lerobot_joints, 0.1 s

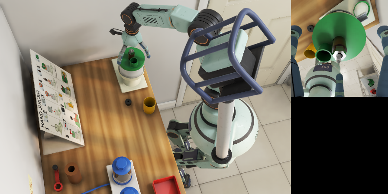R joints 19 4 105 4 61 98, 392 -127 239, 0 1 -100, -48 -88 -1, 142, tips 0 -82 147, 70 41 147, -71 41 146. Torso joints 186. Base. Camera 113 863 1570, 10 -50 -86, -97 -26 4
{"j1.pos": 18.7, "j2.pos": 3.9, "j3.pos": 105.0, "j4.pos": 4.4, "j5.pos": 61.0, "j6.pos": 98.1, "grip.pos": 100, "thumb_x.pos": 0.0, "thumb_y.pos": -81.6, "thumb_z.pos": 147.0, "index_x.pos": 70.4, "index_y.pos": 40.9, "index_z.pos": 146.6, "middle_x.pos": -70.8, "middle_y.pos": 40.9, "middle_z.pos": 146.3, "t1.pos": 186.3, "forward.pos": 0.0, "left.pos": 0.0, "turn_left.pos": 0.0}

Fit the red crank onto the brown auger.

{"j1.pos": 18.7, "j2.pos": 3.7, "j3.pos": 104.5, "j4.pos": 4.3, "j5.pos": 61.8, "j6.pos": 98.2, "grip.pos": 99, "thumb_x.pos": 0.0, "thumb_y.pos": -75.9, "thumb_z.pos": 146.9, "index_x.pos": 65.4, "index_y.pos": 38.0, "index_z.pos": 146.6, "middle_x.pos": -65.5, "middle_y.pos": 38.0, "middle_z.pos": 146.2, "t1.pos": 186.3, "forward.pos": 0.0, "left.pos": 0.0, "turn_left.pos": 0.0}
